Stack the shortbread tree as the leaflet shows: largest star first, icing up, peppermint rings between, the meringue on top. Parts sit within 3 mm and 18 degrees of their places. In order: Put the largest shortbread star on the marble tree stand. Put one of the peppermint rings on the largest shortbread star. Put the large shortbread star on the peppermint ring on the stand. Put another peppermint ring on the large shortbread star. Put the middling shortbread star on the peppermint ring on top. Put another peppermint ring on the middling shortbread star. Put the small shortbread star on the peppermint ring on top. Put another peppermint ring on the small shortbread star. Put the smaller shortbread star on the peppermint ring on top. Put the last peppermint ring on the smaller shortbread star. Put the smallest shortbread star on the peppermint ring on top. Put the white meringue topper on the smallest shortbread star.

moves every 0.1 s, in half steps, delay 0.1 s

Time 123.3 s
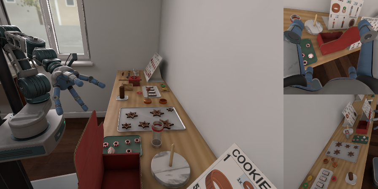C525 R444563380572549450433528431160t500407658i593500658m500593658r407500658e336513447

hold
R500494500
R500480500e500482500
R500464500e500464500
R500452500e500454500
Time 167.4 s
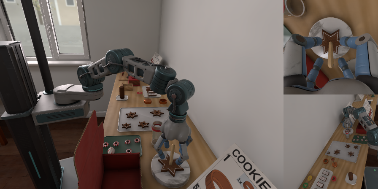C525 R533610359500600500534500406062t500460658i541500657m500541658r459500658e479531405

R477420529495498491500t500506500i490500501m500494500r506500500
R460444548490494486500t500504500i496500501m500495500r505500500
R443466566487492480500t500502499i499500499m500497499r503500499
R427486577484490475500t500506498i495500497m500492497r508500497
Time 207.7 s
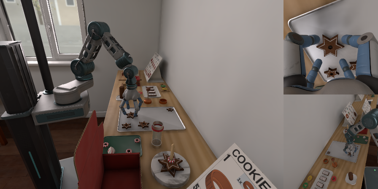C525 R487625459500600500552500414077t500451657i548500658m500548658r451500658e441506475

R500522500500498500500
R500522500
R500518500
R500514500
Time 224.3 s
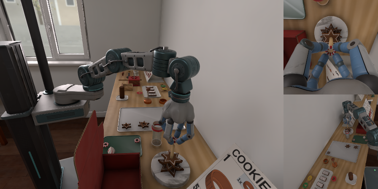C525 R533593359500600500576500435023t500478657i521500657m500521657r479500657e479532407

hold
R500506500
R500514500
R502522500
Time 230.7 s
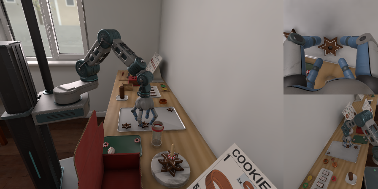C525 R507627433500600500591500459070t500455657i544500657m500544657r456500657e458515460

R498522502
R500520500
R500514500500502500500
R500508500
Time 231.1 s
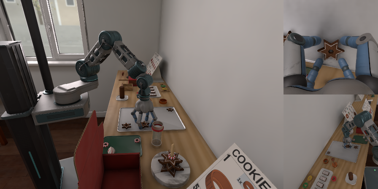C525 R506631434500600500591500459070t500455657i544500657m500544657r456500657e460517459

hold
R500504500500500500500
Rt500505500i495500500m500495500r505500500
Rt500511500i489500500m500489500r511500500
Rt500511500m500489500
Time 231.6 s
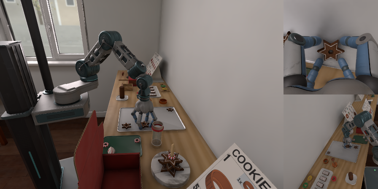C525 R506631434500600500591500459065t500458657i542500657m500542657r457500657e460517459

Rt500511500i489500500m500489500r511500500
Rt500499500i499500500m500499500r501500500
Rt500500499i497500499m500498499r502500499
Rm500498498
hold
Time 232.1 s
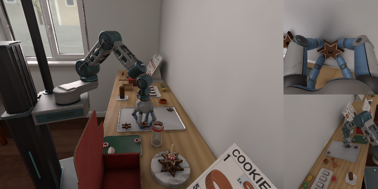C525 R506631434500600500591500458052t500464657i536500657m500536657r464500657e460517459

Ri498500499
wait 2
R498498500
R498490500
R490480498500502500500
R478474497500504500500
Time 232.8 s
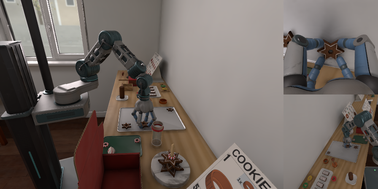C525 R506630434500600500591500458052t500464657i536500657m500536657r464500657e459517459

R455478493500508500500
R431486489500514500500
R415494486500516500500
R413500486500518500500
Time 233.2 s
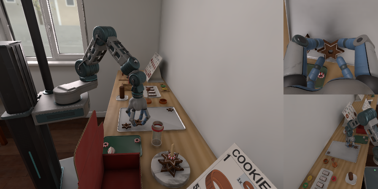C525 R495626432500600500587500452052t500464657i536500657m500536657r464500657e452512460

R427506488500514500500
R449510492500510502500e474500498
R472512496502506502500e488504496
R490510498m500499500
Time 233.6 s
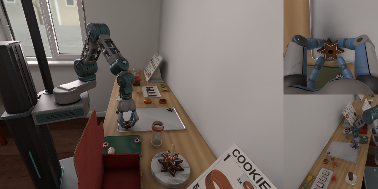C525 R481628430500600500583500444052t500464657i536500657m500536657r464500657e444508460

R500508498i499500500r501500500
Rt500499500i501500500m500501500r499500500
Rt500497500i503500500m500503500r497500500
Rt500497500
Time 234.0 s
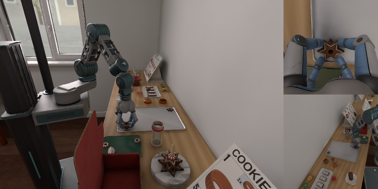C525 R481629430500600500582500443055t500463657i538500657m500537657r462500657e444509459

hold
hold
R500504500t500499500i501500500m500501500r499500500
R500506500t500505500i495500500m500495500r505500500
R500506500t500511500i489500500m500489500r511500500
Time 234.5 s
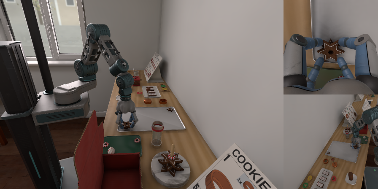C525 R481629430500600500582500443059t500461657i540500657m500539657r461500657e444509459

Rt500508500i492500500m500493500r508500500
Rt500500499i497500499m500498499r503500499
hold
Rr503500498
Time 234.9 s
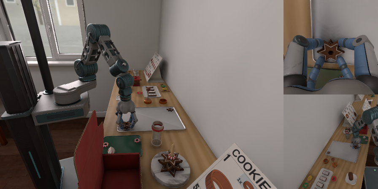C525 R481630430500600500582500443054t500463658i537500658m500537658r463500658e444509459

hold
hold
R500494500m500497499
R500484500t500502500i496500499m500496499r504500499
R505466493
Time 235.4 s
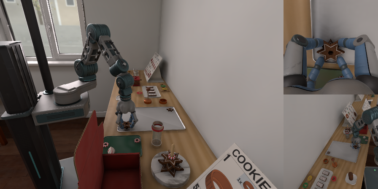C525 R481629430500600500582500443055t500463657i537500657m500537657r463500657e444509459

R513452482i496500498
R526440466500502500500
R536434449
R546432439500502500500
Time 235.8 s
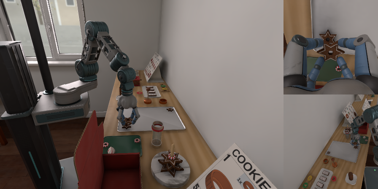C525 R484618425500600500582500443054t500463657i537500657m500537657r463500657e442506460

R552430429500502500500
R554430428500504500500
R554432426500504500500
R557438424500504500500
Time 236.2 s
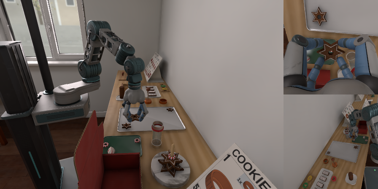C525 R495603410500600500581500441054t500463657i537500657m500537657r463500657e447506455

R559448420
R564464417500504500500
R567478411
R569492410500504500500e561548423
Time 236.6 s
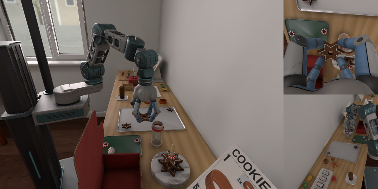C525 R507593394500600500579500439054t500463657i537500657m500537657r463500657e456509444

R569500408500504498500e558554418
R569504408498504498500
R568506406498504498500
R565508413
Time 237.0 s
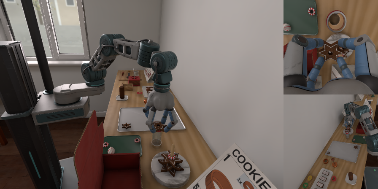C525 R522593374499600500577501437054t500463657i537500657m500537657r463500657e469519427

R557508424500502498500
R541508446
R526508464498502498500
R513504484
